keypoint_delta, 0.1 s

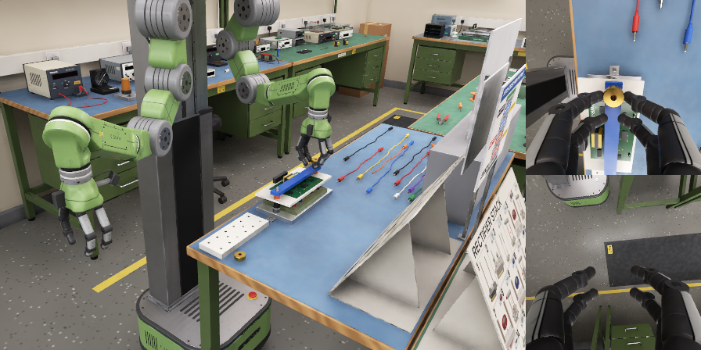R -361 546 794, 0 100 0, 77 0 -64, 49, tips 18 -33 147, 18 33 147, -18 32 146, -18 -32 147. L 178 562 1292, 0 100 2, 82 1 -58, 25, tips 18 21 147, 18 -21 147, -18 -16 145, -18 15 145. Base. Camera 1472, 1 43 90, 100 -3 0

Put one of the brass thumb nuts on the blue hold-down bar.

R500500500497500503503500497t500500500i500500499m500500500r500500499 L500504500488500509513501492t500496499i500507498m500502499r500499499 B500500500
